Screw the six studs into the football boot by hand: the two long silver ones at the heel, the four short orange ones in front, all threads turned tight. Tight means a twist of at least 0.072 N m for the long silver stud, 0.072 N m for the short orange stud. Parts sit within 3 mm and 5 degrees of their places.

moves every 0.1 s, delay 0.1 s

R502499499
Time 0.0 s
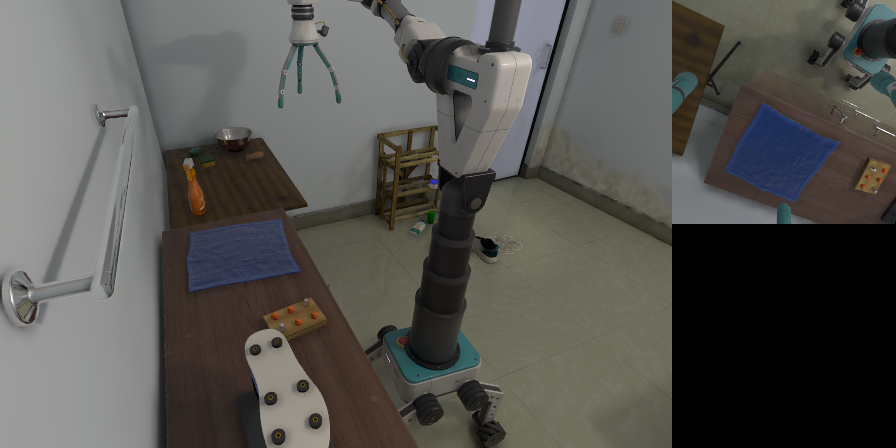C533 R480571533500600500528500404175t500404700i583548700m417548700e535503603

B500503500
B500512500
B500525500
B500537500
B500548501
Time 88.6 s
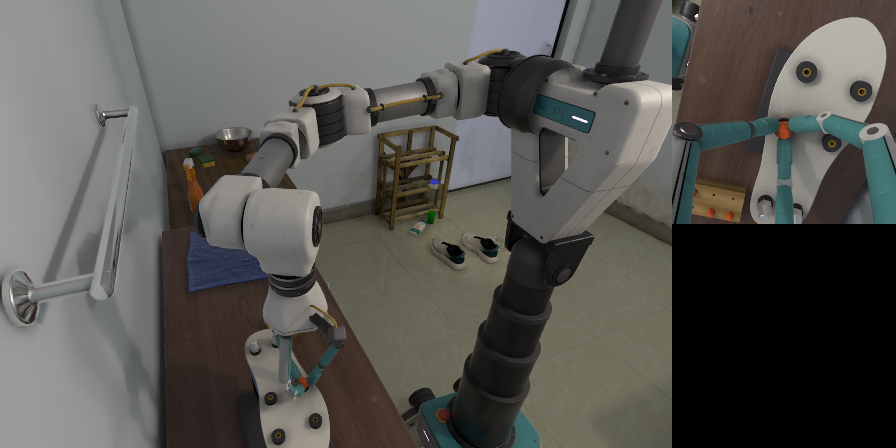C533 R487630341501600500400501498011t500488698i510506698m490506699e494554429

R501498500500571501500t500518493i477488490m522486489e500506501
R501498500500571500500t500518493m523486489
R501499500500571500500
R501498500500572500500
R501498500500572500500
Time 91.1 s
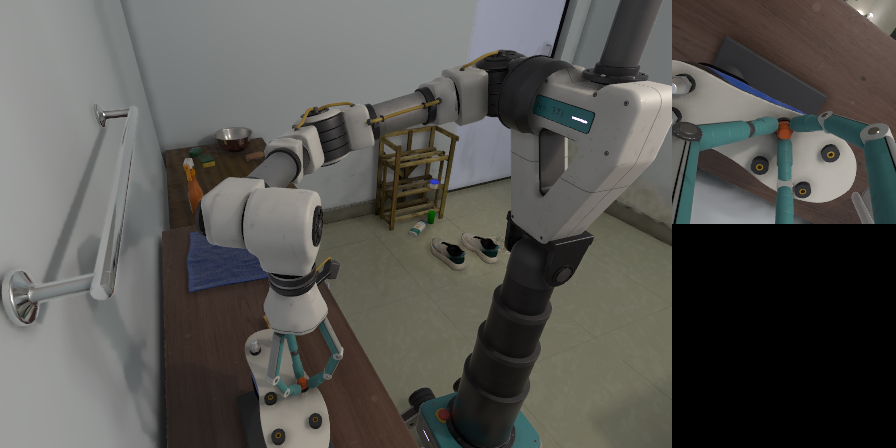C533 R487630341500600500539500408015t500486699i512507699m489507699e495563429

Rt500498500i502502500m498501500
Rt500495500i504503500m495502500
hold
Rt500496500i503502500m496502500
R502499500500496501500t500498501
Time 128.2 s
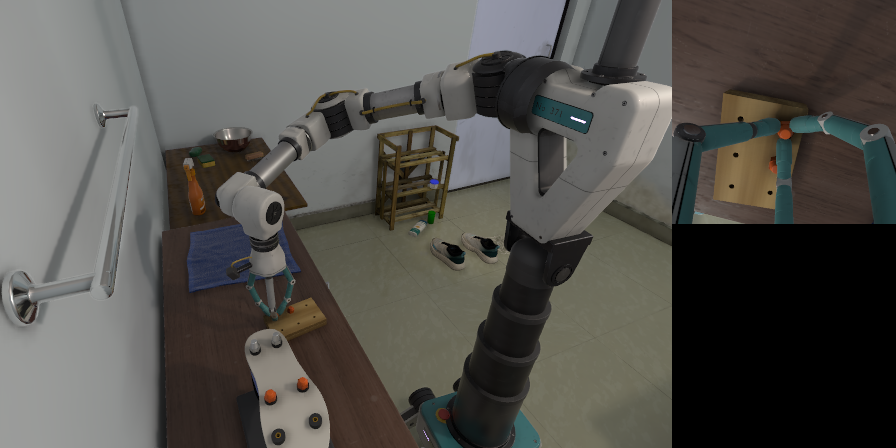C533 R463665411500600500482500598011t500490699i511507699m490506699e501569489

R503457495500496500500
R505448490500489500500
R508442481501478500500
R511439469501468500500
R515441458500459500500
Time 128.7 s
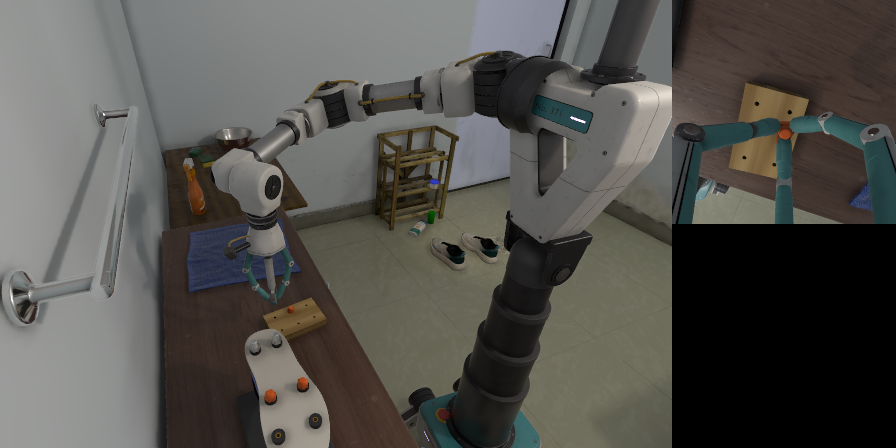C533 R465647408500600500468500595011t500490699i511507699m490506699e499561488

R519446449500453500500e484475464
R522452442500450500500
R523458437500449500500
R524465433500448500500
R525471431500448500500
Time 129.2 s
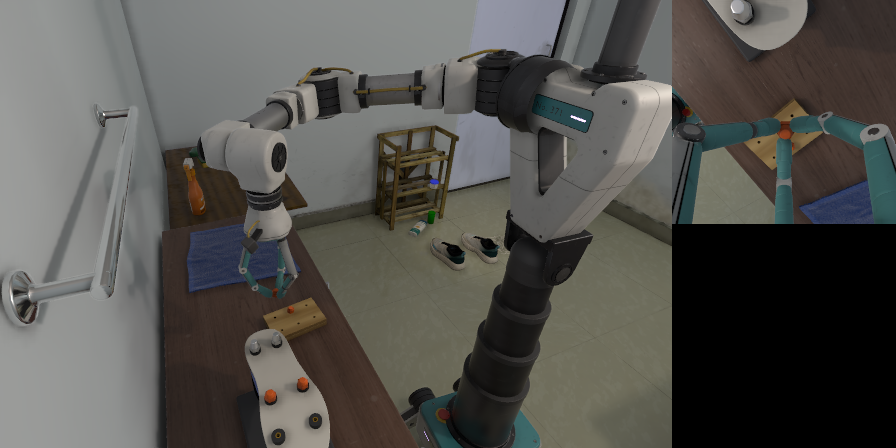C533 R472627386500600500417500555011t500490699i511507699m490506699e492552470

R526476429500448500500
R527481428500448500500
R527484427499448500500
R527488427499448500500
R526492429499449501500
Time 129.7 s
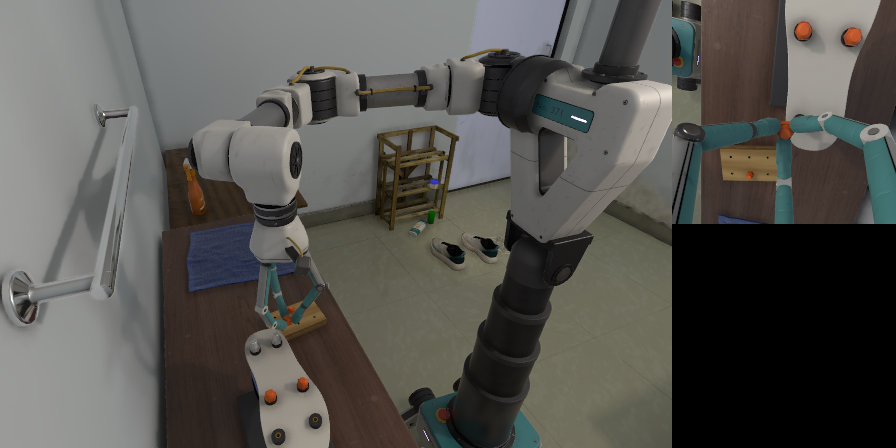C533 R482619357501600500401501486011t500490699i511507699m490506699e491548443

R525497432499451501500
R523501440499455501500
R519505449499460500500
R515508461499467500500
R510510474500475500500
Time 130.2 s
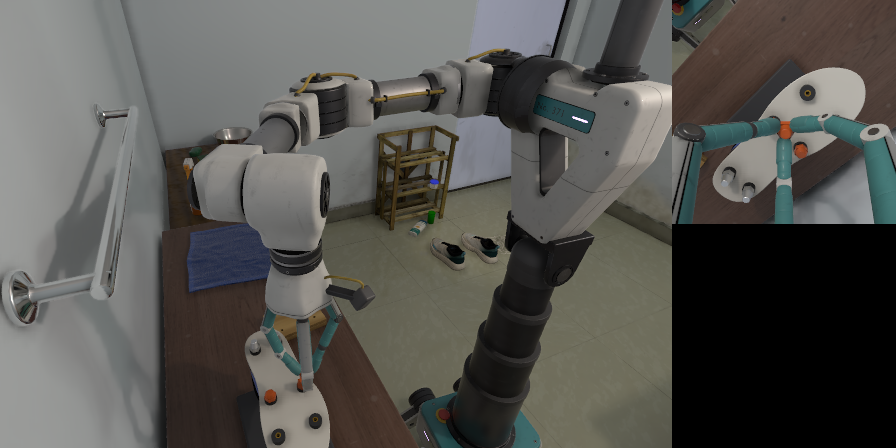C533 R490618332500600500429500429011t500490699i511507699m490506699e496548420

R506509485500483501500
R504505493m518491492
hold
hold
hold
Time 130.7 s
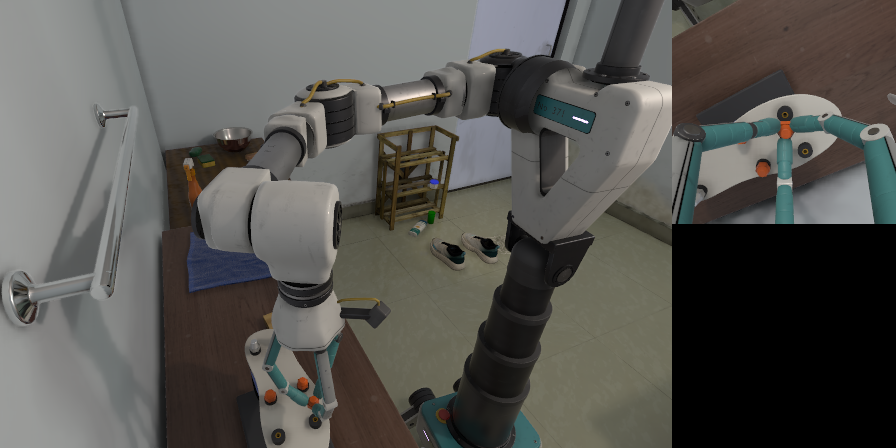C533 R492621327500600500444500417011t500490699i511507699m490507699e497549416

hold
R501505499500498500500t500511496i483491493m516490493
R502510500500496500500
R502515500500494500500
R502517500500494500500
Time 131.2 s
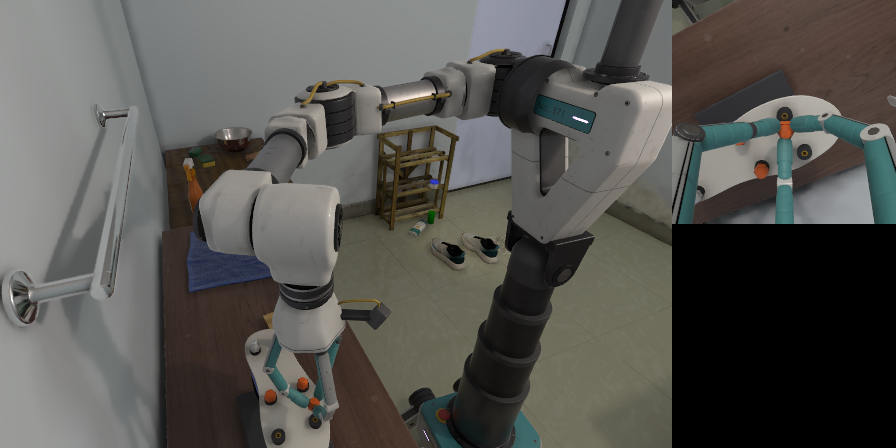C533 R492623327500600500446500416011t500490699i511507699m490506699e497550416

R501516500
R501513499
R501510499
R502508499
R502506499
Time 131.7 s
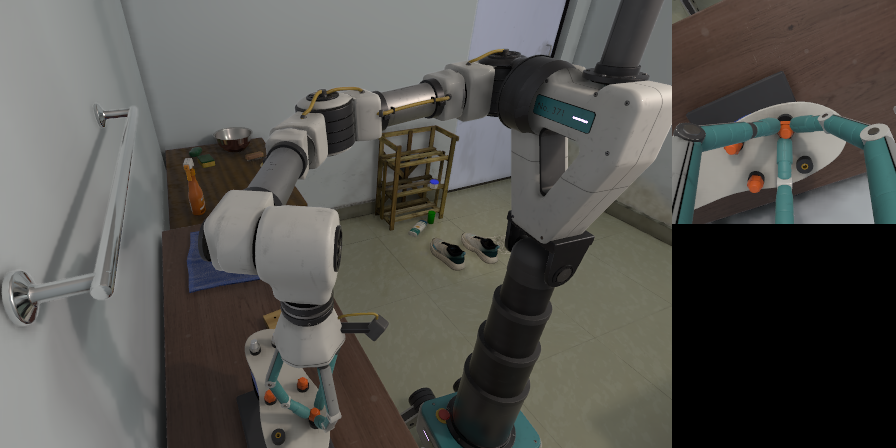C533 R492629327500600500450500413011t500490699i511507699m490506699e498553416

R502504500500502500500
R501502499500511500500
R501501499500524500500
R501501499500543500500
R501501499500559500500
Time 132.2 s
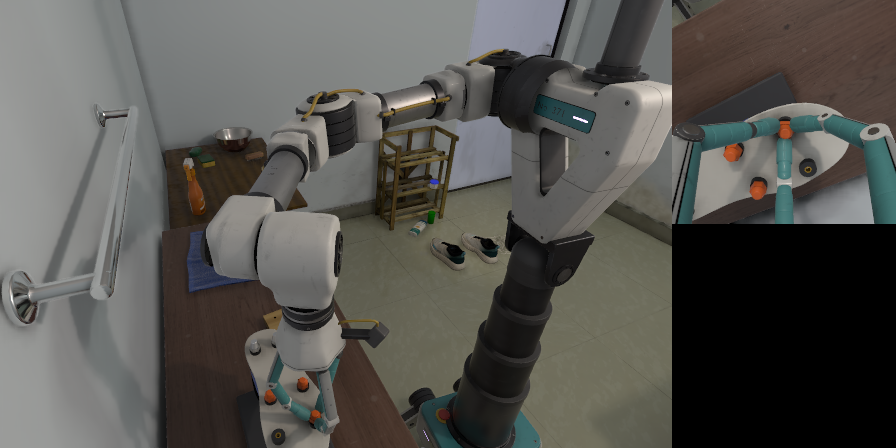C533 R492630327500600500438500422011t500489699i511506698m490506699e498553416

R501501499500569500500i484493494m516490493
R501501499501573500500
R501501499501575500500
R500501499500576500500
R500501499500576500500
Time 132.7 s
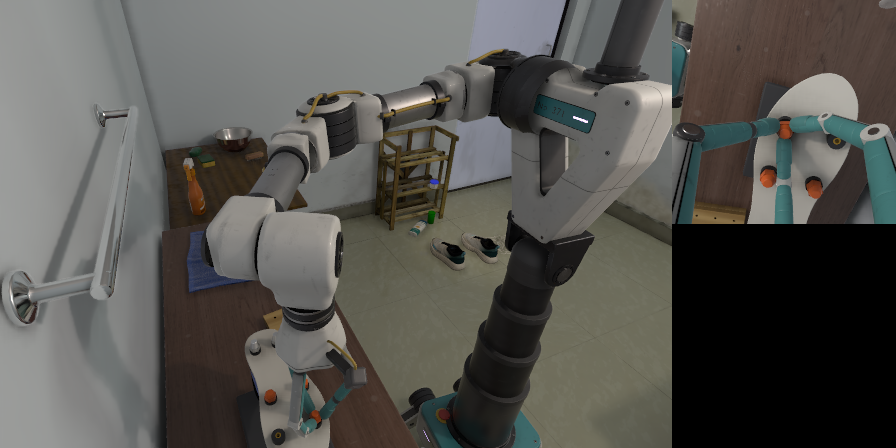C533 R493630327500600500400500505011t500489699i511507698m490506699e498554416

R500501499500576500500
R500501499500576500500
R500501499501576500500
R500501500501576500500
R500501500501576500500e501508501
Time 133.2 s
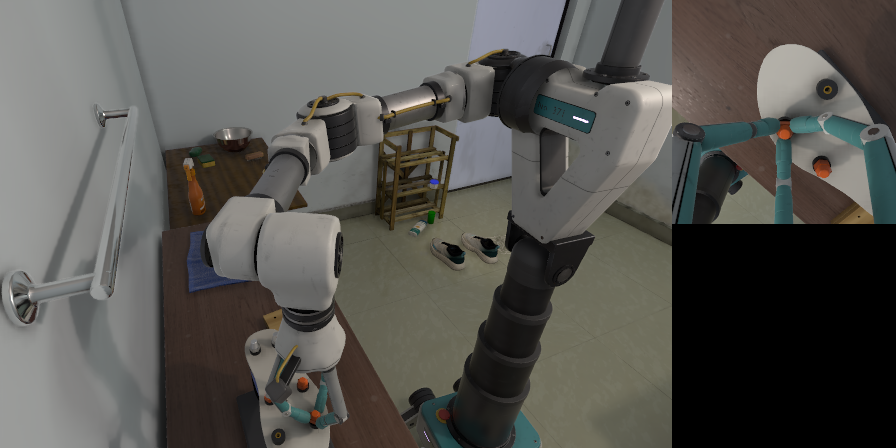C533 R493630327500600500454500589011t500489699i511507698m490506699e498555416

R500501500500576500500
R500501500500576500500
R501501500501576500500
R501501500501576500500
R501501500501576500500
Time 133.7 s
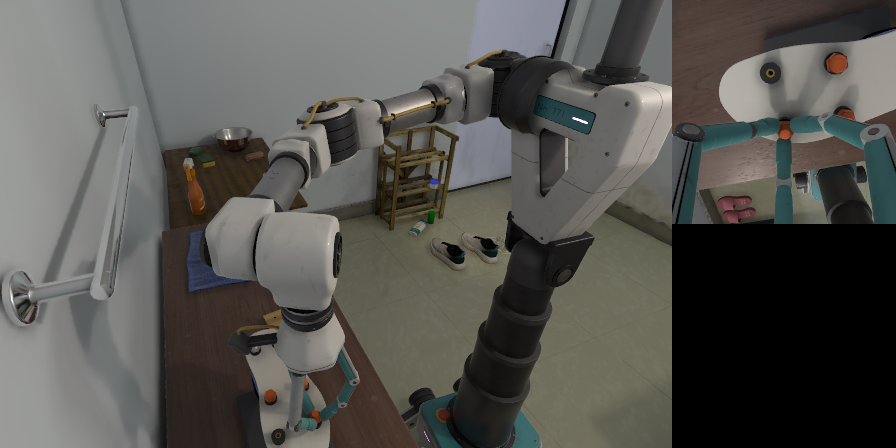C533 R492630327500600500554500584011t500489699i511507698m490506699e498558416

R501501500501576500500
R501501500501576500500
R501501500501576500500
R502501500501575500500e502509501
R502501500500575500500
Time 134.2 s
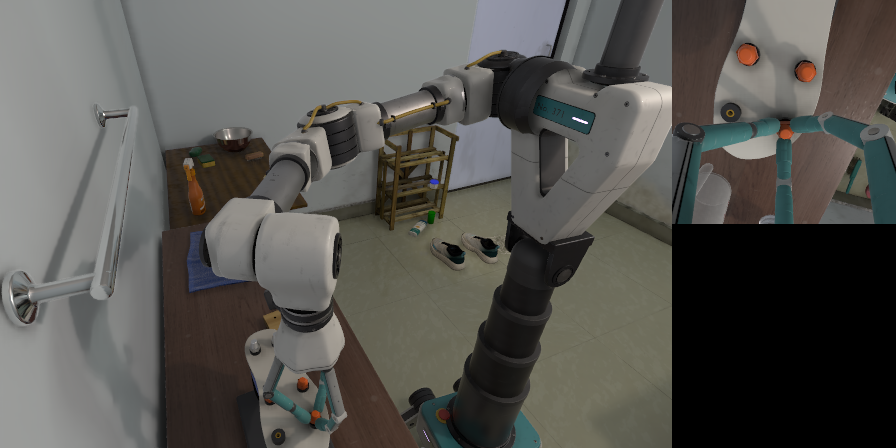C533 R492630327500600500600500496011t500489699i511507698m490506699e499560416

R502501500500576500500
R502501500500574500500
R502501499501564500500
R502501499501551500500i484491494m517491493
R502501499500533500500
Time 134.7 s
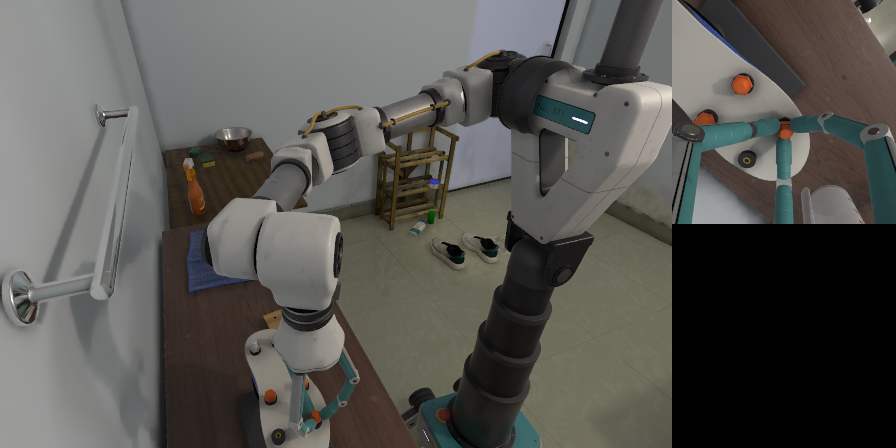C533 R492630327500600500552500415011t500489699i511506698m490506699e499562416

R501501499500518500500
hold
hold
hold
hold
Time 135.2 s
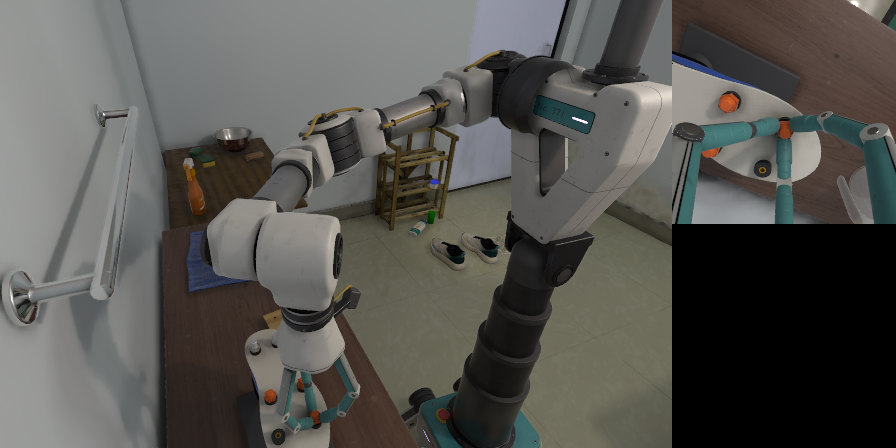C533 R492630327500600500533500405011t500489699i511506698m490506699e499563416

R502500499500499500500t500506498i492496497m508495497
R502499499500498500500t500499500i500500501m500500501
R502499499500496500500i501500500m499501500
R502500499500493500500t500499500i501501500m499501500
R501500499500485500500t500499500i502501500m499501500
R501499499500475500500t500498500i502502500m498502500
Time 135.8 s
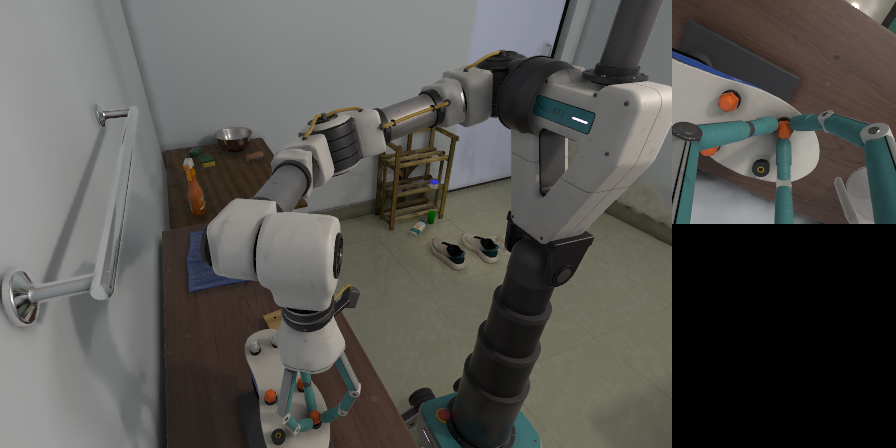C533 R492630327500600500538500407015t500486699i513506699m488506699e499562416

R501499499500459500500t500494500i504503500m495503500
R501499500500445500500t500493500m495503500
R501499500500435500500t500496500
R501499500500431500500i501501500
R501499500500429501500
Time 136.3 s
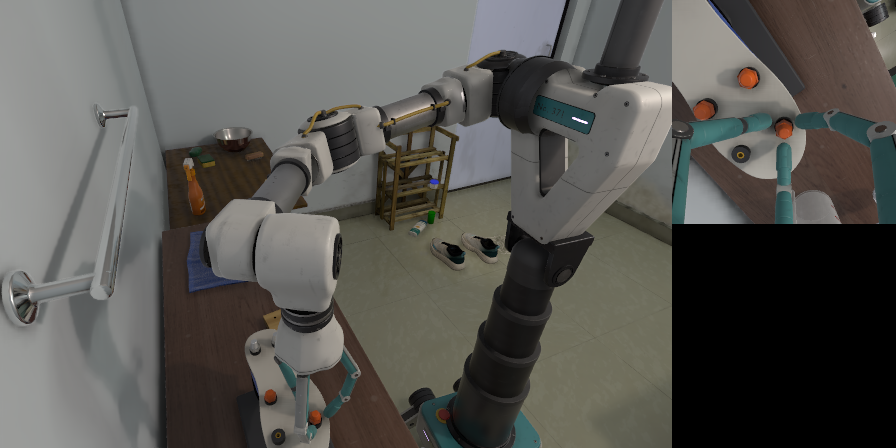C533 R492630327500600500586500450027t500479699i517509699m483510699e499560416

R502499500500429501500
R502499499499428500500
R502499499500428500500
R501500499500428500500
R501499499500428500500
